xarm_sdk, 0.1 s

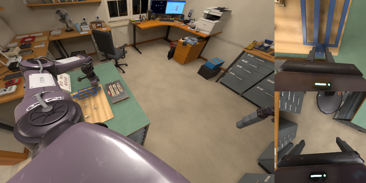R 387 -216 380, 0 0 -100, 0 100 0, 110. L 365 662 47, 1 0 -100, 47 88 0, 31. Base. Head 35 50. Camera 118 48 662, 52 37 -77, 57 -82 0
right.set_servo_cartesian([386.9, -216.4, 380.2, -179.9, -0.1, 180.0])
right.set_gripper_position(850)
left.set_servo_cartesian([364.6, 662.2, 46.8, 179.9, 0.4, 151.8])
left.set_gripper_position(240)
base.move(0.0, 0.0, 0.0)
head.move(35.1, 50.0)

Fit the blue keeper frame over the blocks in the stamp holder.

right.set_servo_cartesian([386.6, -216.9, 380.3, -180.0, 0.0, 180.0])
left.set_servo_cartesian([370.0, 636.9, 74.0, 179.8, 0.0, 141.8])
left.set_gripper_position(170)
base.move(-0.1, -0.1, 0.0)
head.move(35.0, 50.0)
